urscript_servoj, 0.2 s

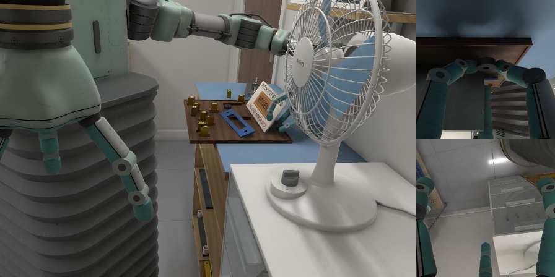R joints 98 53 -79 126 -120 127 119, 384 -239 199, 0 0 -100, 0 100 0, 142, tips 0 -82 147, 71 41 147, -71 41 147. L joints 66 72 -75 71 -126 140 -75, 339 510 44, -46 -37 -81, 86 -41 -30, 35, tips 0 23 149, 19 -10 148, -28 -16 147. Torso joints 361. Base. Camera 638 -387 391, -47 78 -41, 84 54 5
servoj([1.7114, 0.9337, -1.3760, 2.1950, -2.1023, 2.2084, 2.0832]) # right
rq_move(0) # right
set_thumb([0.000, -0.082, 0.147]) # right
set_index([0.071, 0.041, 0.147]) # right
set_middle([-0.071, 0.041, 0.147]) # right
servoj([1.1520, 1.2605, -1.3055, 1.2325, -2.2034, 2.4423, -1.3073]) # left
rq_move(193) # left
set_thumb([0.000, 0.023, 0.149]) # left
set_index([0.019, -0.010, 0.148]) # left
set_middle([-0.028, -0.016, 0.147]) # left
set_torso([0.361])
set_base([0.000, 0.000, 0.0000])

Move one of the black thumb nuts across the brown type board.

servoj([1.7115, 0.9338, -1.3754, 2.1960, -2.1020, 2.2086, 2.0841]) # right
servoj([1.1678, 1.1896, -1.2869, 1.2338, -2.2065, 2.4492, -1.2329]) # left
rq_move(220) # left
set_thumb([0.000, 0.014, 0.146]) # left
set_index([0.009, 0.002, 0.142]) # left
